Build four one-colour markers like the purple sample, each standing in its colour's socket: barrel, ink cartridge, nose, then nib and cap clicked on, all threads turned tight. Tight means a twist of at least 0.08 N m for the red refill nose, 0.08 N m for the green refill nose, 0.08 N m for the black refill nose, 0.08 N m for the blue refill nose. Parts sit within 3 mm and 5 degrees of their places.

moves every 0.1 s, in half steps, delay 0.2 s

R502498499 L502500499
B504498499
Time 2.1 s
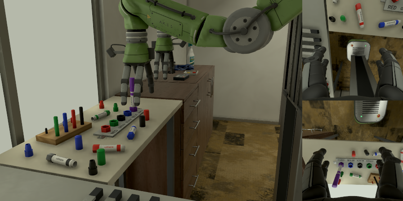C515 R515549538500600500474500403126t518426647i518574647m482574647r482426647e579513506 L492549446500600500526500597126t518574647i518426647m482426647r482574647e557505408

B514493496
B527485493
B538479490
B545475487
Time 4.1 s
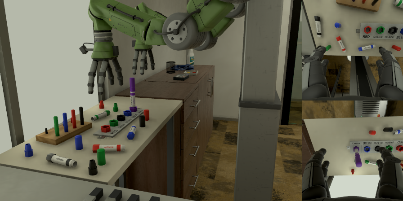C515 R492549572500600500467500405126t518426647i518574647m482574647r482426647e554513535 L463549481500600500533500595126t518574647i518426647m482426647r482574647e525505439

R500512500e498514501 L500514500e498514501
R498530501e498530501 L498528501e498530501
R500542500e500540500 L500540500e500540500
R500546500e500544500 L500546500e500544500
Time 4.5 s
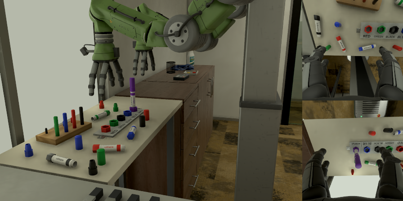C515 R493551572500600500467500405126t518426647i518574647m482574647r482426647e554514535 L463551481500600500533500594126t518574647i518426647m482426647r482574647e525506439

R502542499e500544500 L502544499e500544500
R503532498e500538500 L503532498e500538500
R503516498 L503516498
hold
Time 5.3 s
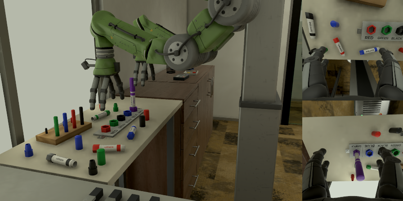C515 R492562572500600500467500406126t518426647i518574647m482574647r482426647e554526535 L463562481500600500533500594126t518574647i518426647m482426647r482574647e525518439

L526524529499536503500t500488500i500512500m500512500r500488500
L534534538499560505500t500489500i500511500m500511500r500489500
L542544547500578507500t500491500i500511500m500511500r500489500
L545550552500590507500t500494500i500511500m500511500r500489500
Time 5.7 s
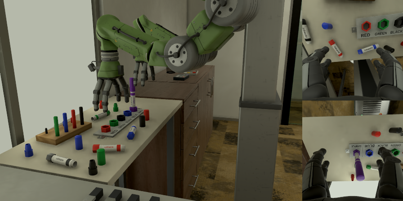C515 R492562572500600500467500405126t518426647i518574647m482574647r482426647e554526535 L467566486499600499551501586113t518564647i518436647m482436647r482564647e526519439

L546554554497594507500t500495500i500511500m500511500r500489500
L542552552497590507500t500495500i500511500m500511500r500489500
L537548543497576507500t500493500i500511500m500511500r500489500
L528540532498562504500t500492500i500511500m500511500r500489500
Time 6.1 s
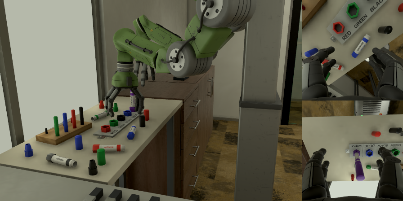C515 R493562572500600500467500405126t518426647i518574647m482574647r482426647e554526535 L476577497493600499593507536092t518556647i518449647m482449647r482551647e527522437

L520530523499540503500t500492500i500512500m500512500r500488500
L513522513501522502500t500492500i500512500m500512500r500488500
L508514505t500491500i500512500m500512500r500488500
L504508502500502500500t500491500i500511500m500511500r500489500
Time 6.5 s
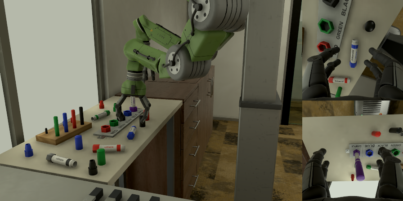C515 R492562572500600500467500405126t518426647i518574647m482574647r482426647e554526535 L482586504490599500599510496069t518546647i518462647m482462647r482538647e526525437

Lt500489500i500506500m500506500r500494500
L502500499t500488500i500504500m500504500r500496500
L501500497t500495499i500502499m500502499r500498499
Lt500491497i500516495m500516495r500484495
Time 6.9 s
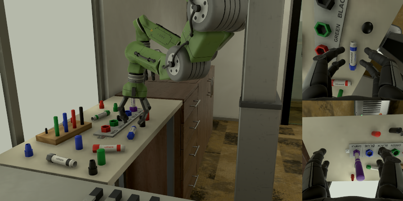C515 R492562572500600500467500405126t518426647i518574647m482574647r482426647e554526535 L482587505490599500599510494045t518534647i518473647m482473647r482527647e526525438

Lt500497500i500501500m500501500r500499500
Lt500493499i500508498m500508498r500492498
Lt500499501i500493502m500493502r500507502
hold
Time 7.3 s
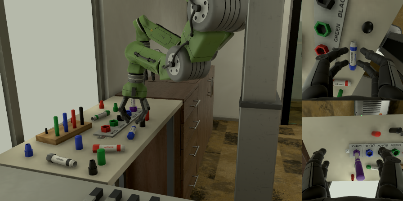C515 R492562572500600500467500405126t518426647i518574647m482574647r482426647e554526535 L482587505490599500599510494030t518526646i518480645m482480645r482520645e526525438

L502502499
L502510499
L501518497500502500500
L501528497
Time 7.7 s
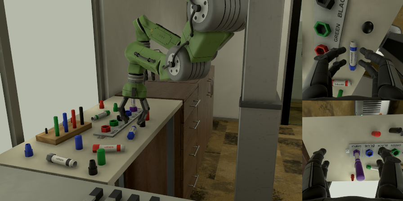C515 R492562572500600500467500405126t518426647i518574647m482574647r482426647e554526535 L482588505490599500599510494033t518525646i518476646m482476646r482524646e526525437

L499534498
L499530498
L502520499
L502512499
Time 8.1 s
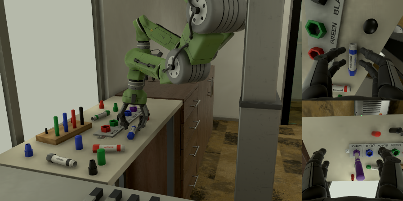C515 R492562572500600500467500405126t518426647i518574647m482574647r482426647e554526535 L482594505490599500599510493034t518525646i518475646m482475646r482525646e526527438

L502506499
hold
L502500499
hold
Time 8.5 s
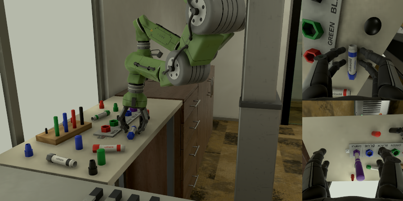C515 R492562572500600500467500405126t518426647i518574647m482574647r482426647e554526535 L482597505490599500599510493034t518525646i518475646m482475646r482525646e526528438

hold
Lt500495500i500505500m500505500r500495500
Lt500490500i500511500m500511500r500489500
Lt500489500i500512500m500512500r500488500
Lt500498500i500504499m500504499r500496499
Lt500495497i500509496m500509496r500492496
Lt500491496i500514494m500514494r500487494
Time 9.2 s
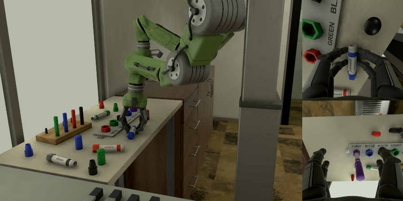C515 R492562572500600500467500405126t518426647i518574647m482574647r482426647e554526535 L482597505490599500599510493019t518517647i518482647m482482647r482517647e526528438

hold
hold
L502484499
L502468499502500503500
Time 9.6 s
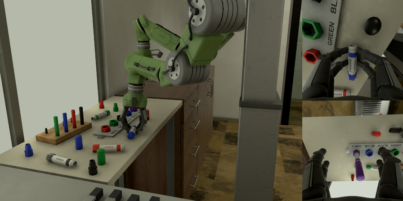C515 R492562572500600500467500405126t518426647i518574647m482574647r482426647e554526535 L482597505490599500599510493017t518516646i518484646m482484646r482516646e526528438

L502456503506496515500
L502448508513492530500
L501452513526500543500
L500462519538512552500
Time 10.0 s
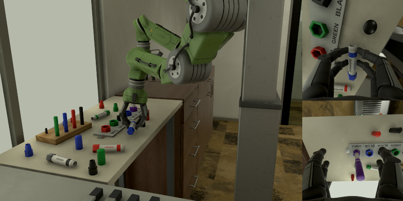C515 R492562572500600500467500405126t518426647i518574647m482574647r482426647e554526535 L482591505485599503599515495017t518516646i518484646m482484646r482516646e527527436

Re500498500 L498470524552518548500e521518399
L495472531560518539500
L491476536567514530500
L490478541573510522500
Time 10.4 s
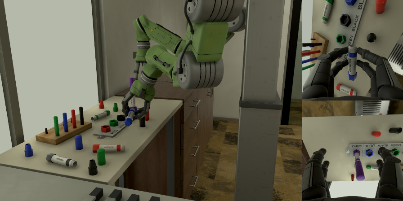C515 R493562572500600500467500405126t518426647i518574647m482574647r482426647e554526535 L480582511454584530588548499017t518516646i518484646m482484646r482516646e532528418

L491484547577510512500
R501500502 L492488549575512504500
L495494538556512497500
L496498528536512495500
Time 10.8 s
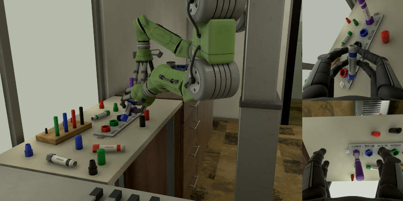C515 R493562571500600500467500405126t518426647i518574647m482574647r482426647e554526535 L478576521447548570579558521017t518516646i518484646m482484646r482516646e537532406

L493498523527510495500
L491496520526510496500
L493496520525512495500e493466551
L495494526526518489500
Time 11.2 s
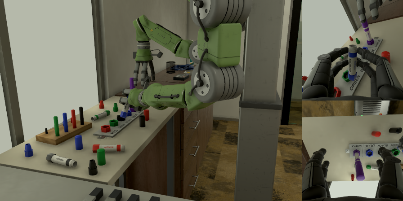C515 R493562572500600500467500405126t518426647i518574647m482574647r482426647e554526535 L477574529453524585583546532017t518516646i518484646m482484646r482516646e540532412

L490492538529526483500
L490494546529534478500
L487492549524544474500
L484492551516556467500
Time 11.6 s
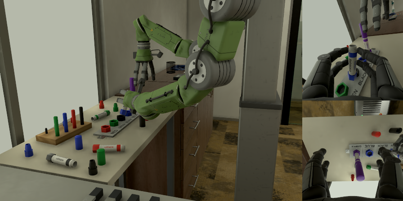C515 R493562572500600500467500406126t518426647i518574647m482574647r482426647e554526534 L475572535467509594590533529017t518516646i518484646m482484646r482516646e537528424

L484494551506558466500
L485498546498552473500
L490502538497538483500
L497510530495520491500
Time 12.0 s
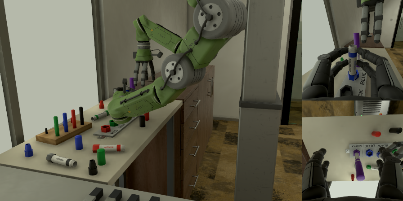C515 R493562572500600500467500405126t518426647i518574647m482574647r482426647e554526534 L473571546505499600600509495017t518516646i518484646m482484646r482516646e521531443

L502512520
L505508509
L504502502
L503500501
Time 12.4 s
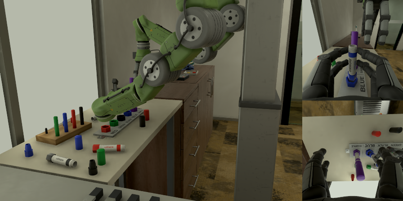C515 R492562572500600500467500405126t518426647i518574647m482574647r482426647e554526534 L472573553523500597597500477017t518516646i518484646m482484646r482516646e509531452

hold
hold
hold
hold
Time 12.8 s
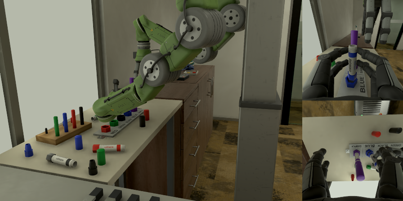C515 R493562572500600500467500405126t518426647i518574647m482574647r482426647e554526534 L472574554523501597597500477017t518516646i518484646m482484646r482516646e508531453

hold
hold
hold
L502496496
hold
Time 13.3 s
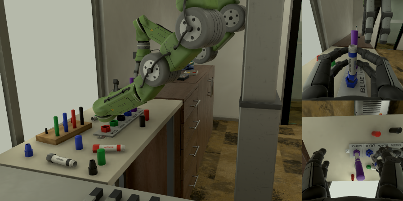C515 R493562572500600500467500405126t518426647i518574647m482574647r482426647e554526534 L472574554523501597597500477017t518516646i518484646m482484646r482516646e508531453

L502498499
hold
hold
L500504500
L498510501502500499500
